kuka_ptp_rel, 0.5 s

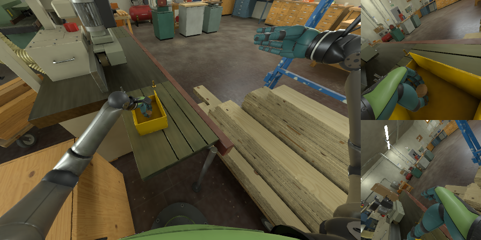R joints 37 59 1 123 65 -60 108, 540 -278 406, 51 85 -11, 84 -52 -11, 96, tips 15 -12 123, 21 106 124, 4 106 125, -13 107 122, -28 104 102. L joints 39 29 -34 103 34 -77 34, 603 134 33, 4 -18 -98, -99 15 -6, 31, tips 16 -24 124, 21 -69 125, 4 -70 126, -12 -65 122, -28 -66 109. Camera 127 -6 517, 64 -5 -76, -8 -100 0

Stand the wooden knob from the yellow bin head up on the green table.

R: PTP_REL {A1 -0.05, A2 0.01, A3 0.05, A4 -0.01, A5 0.03, A6 0.02, A7 -0.03}
L: PTP_REL {A1 7.23, A2 -1.49, A3 1.31, A4 2.59, A5 3.12, A6 -9.44, A7 1.83}
L: GRIP(15.6)
L: SET_index({index_x -0.8, index_y 1.8, index_z 0.0})
L: SET_middle({middle_x -0.1, middle_y 1.6, middle_z 0.0})
L: SET_ring({ring_x 0.0, ring_y 1.4, ring_z 0.0})
